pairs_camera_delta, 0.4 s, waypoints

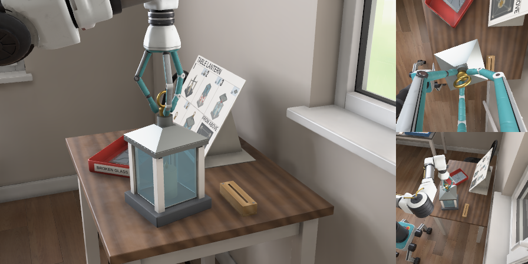R -82 -55 1148, 0 94 35, 98 7 -20, 26, tips 0 -20 198, 17 11 199, -17 9 198. Base. Camera 605, -1 -94 -35

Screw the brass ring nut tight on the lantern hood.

position x=+0 y=+0 z=+0 rotation rx=-0.5 ry=-52.1 rz=-19.1 grip=+7 thumb thumb_x=+0 thumb_y=-3 thumb_z=+1 index index_x=+3 index_y=+1 index_z=+0 middle middle_x=-3 middle_y=+2 middle_z=+0 | base forward=+0 left=+0 turn_left=+0.0
